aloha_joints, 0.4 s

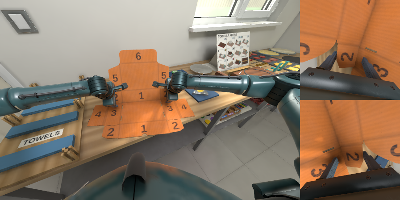R joints 88 42 -97 107 51 -70 -14, 558 -158 41, 60 0 -80, 80 -2 60, 75. L joints 88 40 -97 107 51 -70 -12, 555 144 41, 60 -2 -80, -80 -5 -60, 75. Torso joints 302. Base. Camera 109 -9 416, 74 -8 -67, -11 -99 0
[1.535, 0.699, -1.690, 1.867, 0.884, -1.217, -0.202, 0.69, 1.534, 0.726, -1.689, 1.862, 0.888, -1.216, -0.253, 0.68, 0.302, 0.000, 0.000, 0.000]

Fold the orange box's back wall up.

[1.421, 0.759, -1.784, 2.072, 0.332, -1.263, 0.100, 0.58, 1.426, 0.795, -1.785, 2.074, 0.337, -1.232, 0.057, 0.56, 0.300, 0.000, 0.000, 0.000]
